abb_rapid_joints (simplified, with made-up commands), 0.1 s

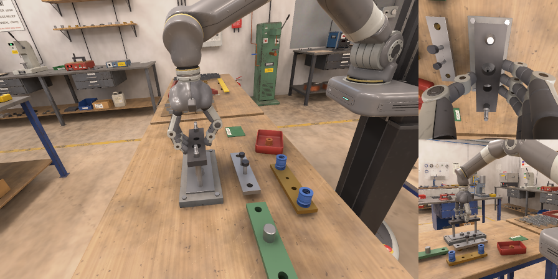R joints -27 51 -1 63 -21 79 -5, 687 315 988, 0 0 -100, 99 14 0, 44, tips 0 -35 175, 30 32 178, 0 32 178, -30 32 178. Torso joints 784. Camera 591 803 1261, 10 -87 -48, -99 -8 -7
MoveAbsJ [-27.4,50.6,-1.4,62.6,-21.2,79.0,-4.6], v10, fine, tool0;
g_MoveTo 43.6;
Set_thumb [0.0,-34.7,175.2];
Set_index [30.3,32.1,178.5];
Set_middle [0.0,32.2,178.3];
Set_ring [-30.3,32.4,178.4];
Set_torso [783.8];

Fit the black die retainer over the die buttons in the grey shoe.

MoveAbsJ [-27.2,52.4,-1.1,63.9,-19.9,74.9,-3.1], v200, fine, tool0;
g_MoveTo 28.6;
Set_thumb [0.0,-3.8,164.3];
Set_index [30.3,14.5,173.8];
Set_middle [0.0,14.6,173.6];
Set_ring [-30.3,14.7,173.7];
